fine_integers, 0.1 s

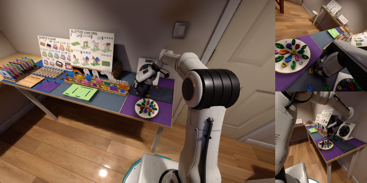R 562 275 57, -1 0 -100, -34 94 0, 25, tips 21 34 177, 22 99 178, 8 62 106, -14 57 94, -30 56 85. Camera 20 178 611, 68 17 -71, 25 -97 0
56183,27479,5660,5386,-30864,-15,2482,2125,3414,17682,2195,9889,17833,844,6162,10551,-1416,5718,9418,-3009,5566,8489

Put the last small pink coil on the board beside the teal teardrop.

56675,27668,4949,5400,-30938,-13,2507,2191,3388,17680,2169,9955,17830,826,6152,10551,-1424,5714,9424,-2965,5579,8492
